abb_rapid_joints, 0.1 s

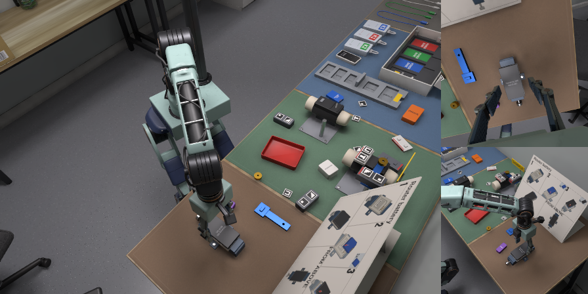R joints 17 33 -3 75 2 72 -37, 571 -185 100, 1 0 -100, 29 -96 0, 73. Torso joints 240. Base. Camera 955 -334 954, -56 28 -78, 54 84 -9
MoveAbsJ [17.1,33.3,-3.2,74.6,2.2,71.7,-37.1], vmax, fine, tool0;
g_MoveTo 72.5;
Set_torso [239.8];
Set_base [0.0,0.0,0.0];

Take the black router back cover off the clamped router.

MoveAbsJ [16.8,33.1,-3.3,76.7,2.2,69.9,-36.6], vmax, fine, tool0;
